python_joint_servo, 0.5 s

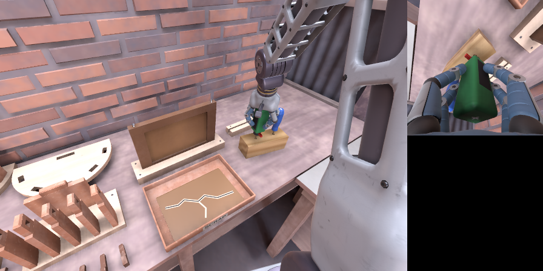R joints 13 22 116 -13 28 -56, 793 -152 164, 22 -16 -96, 59 80 0, 30, tips 18 -23 147, 18 23 147, -18 22 147, -18 -23 147. Torso joints 422. Base. Head -12 41. Camera 289 173 581, 74 -16 -66, -21 -98 0
arm.servo_j([0.235, 0.383, 2.033, -0.234, 0.482, -0.974])
arm.gripper.move(0.030)
arm.move_thumb(0.018, -0.023, 0.147)
arm.move_index(0.018, 0.023, 0.147)
arm.move_middle(-0.018, 0.022, 0.147)
arm.move_ring(-0.018, -0.023, 0.147)
torso.move(0.422)
base.move(0.000, 0.000, 0.000)
head.move(-0.208, 0.720)

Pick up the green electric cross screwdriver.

arm.servo_j([0.235, 0.372, 2.030, -0.229, 0.495, -0.981])
arm.gripper.move(0.009)
arm.move_thumb(0.018, 0.000, 0.138)
arm.move_index(0.018, -0.009, 0.133)
arm.move_middle(-0.018, -0.010, 0.132)
arm.move_ring(-0.018, 0.008, 0.133)
head.move(-0.206, 0.719)
